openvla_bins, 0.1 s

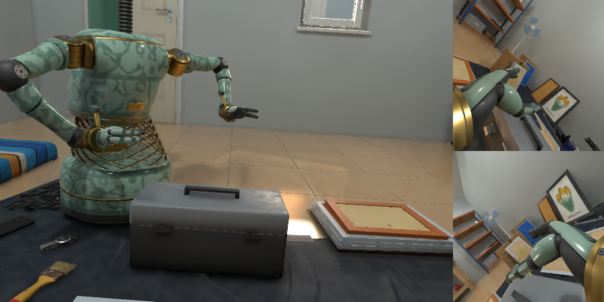R -216 -42 773, 99 -4 16, 16 13 -98, 81, tips 13 -10 103, 18 89 104, 3 90 105. L 19 -129 1047, -38 17 -91, -92 -10 37, 81, tips 14 -22 104, 22 -120 83, 3 -123 91. Camera 520, 6 -97 -25

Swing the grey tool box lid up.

128 128 128 128 124 135 255 128 128 128 128 128 128 128 128 128 127 139 123 132 133 115 255 128 128 128 128 128 128 128 128 128
